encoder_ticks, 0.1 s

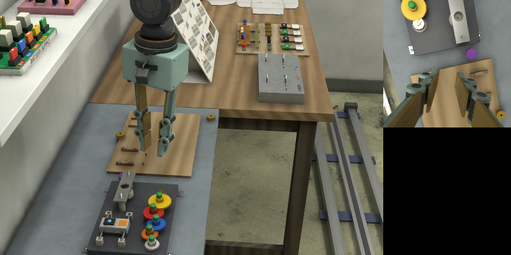R joints 10 32 112 2 33 -82, 733 -115 94, 5 1 -100, 94 -34 5, 33. Torso joints 28. Base. Camera 542 871 759, 9 -84 -53, -99 -10 0
2160,2410,3321,2073,2428,1115,33,28,0,0,2048

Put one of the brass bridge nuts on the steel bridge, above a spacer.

2217,2408,3337,2070,2420,1181,33,28,0,0,2048
